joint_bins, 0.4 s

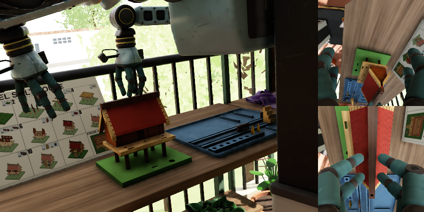R joints 77 18 -84 91 77 -92 82, 460 -12 235, 1 0 -100, 98 -18 1, 21, tips 19 -19 131, 19 19 131, -19 19 131, -19 -19 131. L joints 47 71 -47 115 88 -88 -137, 424 278 258, 2 -21 -98, 100 7 0, 112, tips 19 66 131, 19 -66 131, -19 -66 131, -19 66 131. Torso joints 799. Base. Camera -298 556 398, 73 -65 -23, -68 -73 -11

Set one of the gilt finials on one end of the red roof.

125 190 133 195 135 125 154 43 128 129 128 128 129 129 128 129 128 128 129 128 128 128 128 128 128 128 128 254 128 128 128 128 128 128 128 128 128 128 128 128 128 128 128 128
